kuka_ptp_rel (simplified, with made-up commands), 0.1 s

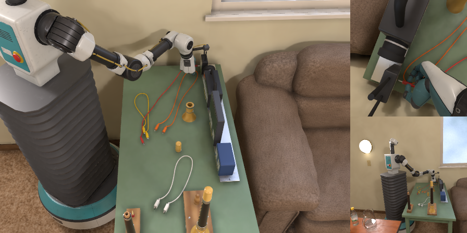R joints 34 14 59 10 -78 153, 598 -388 802, 75 16 -65, -58 -32 -75, 0, tips 17 35 106, 19 54 108, 6 45 62, -10 43 56, -22 42 51. Torso joints 380. Base. Camera -580 -967 1922, 56 33 -76, 52 -86 1

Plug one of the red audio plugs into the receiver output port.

PTP_REL {A1 0.39, A2 0.11, A3 -0.74, A4 0.08, A5 0.33, A6 -0.21}
GRIP(0.0)
